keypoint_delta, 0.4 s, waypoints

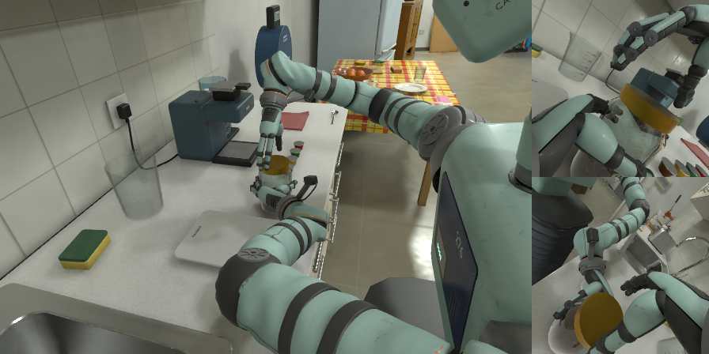R -1 369 691, 0 100 0, -36 0 -93, 81, tips 13 -11 103, 17 89 104, 4 90 105. L 1 448 701, 17 17 97, 98 1 -17, 80, tips 14 12 102, 19 -83 106, 5 -78 106. Camera 517, -2 52 85, 100 5 0

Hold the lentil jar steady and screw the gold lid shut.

R504508504501500500499500500t500500500m500500500 L499502501486499501516501497t498479503i498525502m499518498
